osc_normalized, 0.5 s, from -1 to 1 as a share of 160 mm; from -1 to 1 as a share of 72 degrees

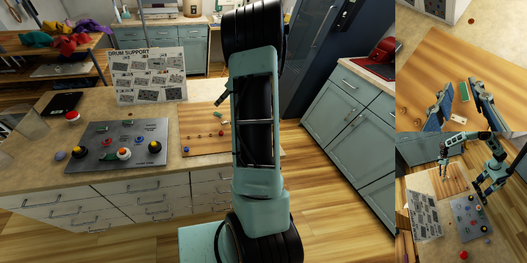R 631 -89 112, 34 33 -88, 70 -72 0, 34. Base. Camera -2 123 611, 66 -10 -74, -15 -99 0

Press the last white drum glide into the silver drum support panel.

[0.001, -0.018, -0.032, -0.002, 0.002, -0.007, 0.51, 0.000, 0.000, 0.000]
